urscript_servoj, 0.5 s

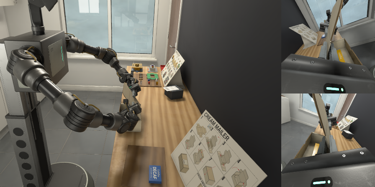R joints 64 34 -100 80 9 42 -149, 563 -46 156, 2 100 -5, 84 1 55, 10. L joints 66 36 -107 79 17 44 -144, 564 64 156, 2 -100 -5, -84 1 -55, 10. Torso joints 792. Base. Camera 581 -1183 746, 3 91 -41, 100 -1 4
servoj([1.1112, 0.6006, -1.7427, 1.3890, 0.1536, 0.7413, -2.5961]) # right
rq_move(231) # right
servoj([1.1593, 0.6201, -1.8621, 1.3822, 0.2927, 0.7611, -2.5192]) # left
rq_move(233) # left
set_torso([0.792])
set_base([0.000, 0.000, 0.0000])

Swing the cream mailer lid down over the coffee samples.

servoj([1.0800, 0.6096, -1.8109, 1.4231, 0.2577, 0.6999, -2.8717]) # right
rq_move(243) # right
servoj([1.1485, 0.6138, -1.9731, 1.4003, 0.4338, 0.7246, -2.7679]) # left
rq_move(203) # left
set_torso([0.791])
set_base([0.000, 0.000, 0.0002])
